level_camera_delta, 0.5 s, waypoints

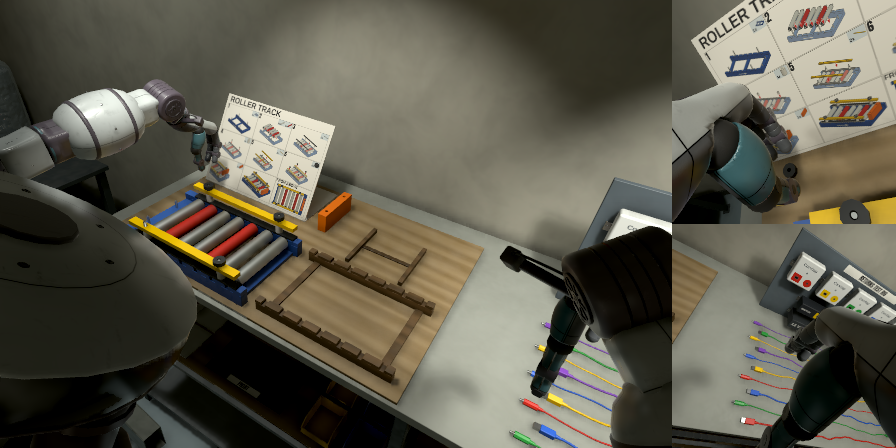R 341 475 376, 0 100 0, 72 0 70, 119, tips 21 -14 152, 30 130 154, 6 130 155. L -356 643 1175, 1 100 -1, -33 -1 -94, 35, tips 21 -30 153, 30 -86 154, 5 -86 155. Base. Camera 795, 3 59 81, 100 -6 0

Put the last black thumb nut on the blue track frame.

R500500500t500500500 L491507537501432501499t500500500i500499500m500500500 B500500500
